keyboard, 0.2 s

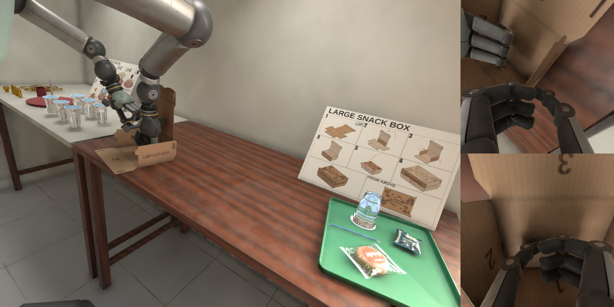R -258 380 832, -1 99 10, -74 -7 67, 0, tips 0 1 145, 23 11 108, 0 11 108, -23 11 108. L -361 323 947, 48 87 -11, -83 49 25, 0, tips 0 0 145, 23 -11 108, 0 -11 108, -23 -11 108. Base. Camera 400, 5 38 92, 99 -13 0

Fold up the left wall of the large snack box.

R> d3 w4 L> a13 r6 s8 q2 j1
